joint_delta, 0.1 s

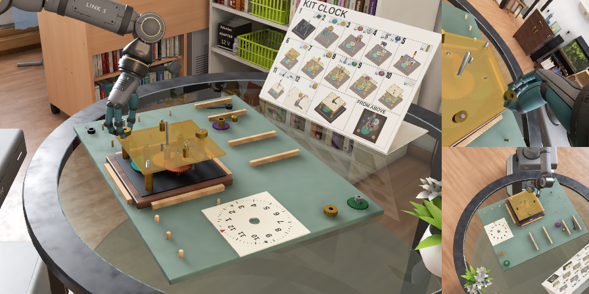R joints -21 27 -16 85 -20 94 134, 450 -30 100, 0 0 -100, -59 -81 0, 18, tips 13 24 105, 21 55 106, 5 53 105. Torso joints 230. Base. Camera 574 -1083 649, 7 87 -49, 100 -6 3

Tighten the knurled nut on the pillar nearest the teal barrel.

R501502500495501501499487t500499500i500501500m500500499 B500500500
